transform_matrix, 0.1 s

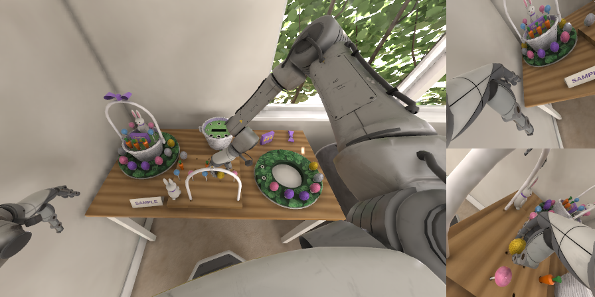R 505 -125 97, 0 0 -100, 18 98 0, 31, tips 15 26 134, 26 74 136, 6 73 135, -11 45 65. L 465 442 184, 0 0 -100, -100 0 0, 104, tips 9 10 133, 25 -112 135, 6 -113 135, -11 -113 131. Base. Head -17 49. Camera 129 -21 725, 63 -19 -75, -29 -96 0
right matrix: -0.983 0.184 -0.001 0.505 0.184 0.983 0.002 -0.125 0.001 0.002 -1.000 0.097; gripper: 0.031; thumb: 0.015 0.026 0.134; index: 0.026 0.074 0.136; middle: 0.006 0.073 0.135; ring: -0.011 0.045 0.065
left matrix: 0.001 -1.000 0.003 0.465 -1.000 -0.001 0.001 0.442 -0.001 -0.003 -1.000 0.184; gripper: 0.104; thumb: 0.009 0.010 0.133; index: 0.025 -0.112 0.135; middle: 0.006 -0.113 0.135; ring: -0.011 -0.113 0.131
base: 0.000 0.000 0.000
head: -0.298 0.851

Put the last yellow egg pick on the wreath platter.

right matrix: -0.957 0.289 -0.001 0.534 0.289 0.957 -0.001 -0.166 0.000 -0.001 -1.000 0.113; gripper: 0.016; thumb: 0.015 0.032 0.133; index: 0.026 0.070 0.135; middle: 0.006 0.071 0.135; ring: -0.011 0.044 0.065
left matrix: 0.001 -1.000 0.003 0.465 -1.000 -0.001 0.002 0.442 -0.002 -0.003 -1.000 0.184
head: -0.296 0.851
